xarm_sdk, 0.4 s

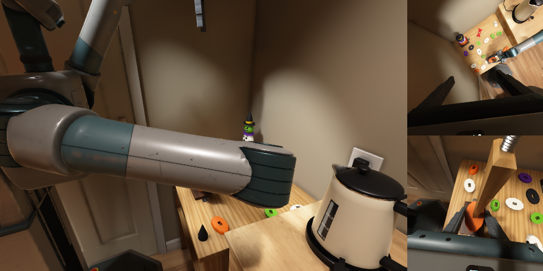R 504 12 77, 5 56 -83, 100 -8 0, 58. L 612 180 713, 6 -3 -100, -48 -88 0, 128. Base. Camera 253 -659 577, 36 85 -38, 92 -40 -3
right.set_servo_cartesian([504.0, 12.5, 76.8, 179.9, -34.0, 85.5])
right.set_gripper_position(385)
left.set_servo_cartesian([612.2, 179.6, 713.2, -180.0, -4.0, -28.6])
left.set_gripper_position(850)
base.move(0.0, 0.0, 0.0)

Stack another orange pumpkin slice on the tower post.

right.set_servo_cartesian([504.0, 12.4, 75.1, 180.0, -34.1, 85.4])
right.set_gripper_position(485)
left.set_servo_cartesian([612.3, 179.4, 713.1, -180.0, -4.0, -28.6])
base.move(-0.2, 0.0, 0.0)
